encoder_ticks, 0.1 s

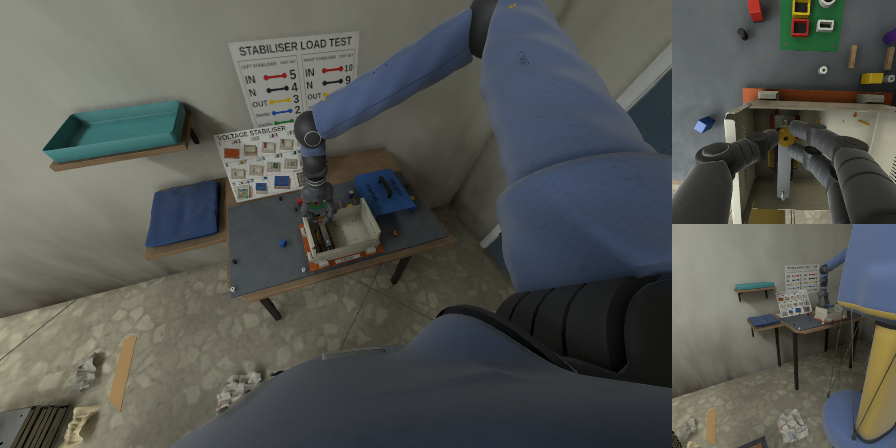R joints 104 29 -125 114 -60 1 -97, 664 -127 899, -1 0 -100, -3 -100 0, 10, tips 0 -18 176, 15 16 178, -15 14 177. Torso joints 764. Base. Head -17 53. Camera 129 -28 1571, 58 -18 -80, -30 -96 0
3233,2380,631,3347,1362,2056,946,10,0,-18,176,15,16,178,-15,14,177,764,0,0,2048,1852,2647

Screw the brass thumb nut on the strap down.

3214,2392,657,3344,1342,2049,1215,0,0,2,167,15,-1,171,-15,0,171,766,0,0,2048,1853,2647
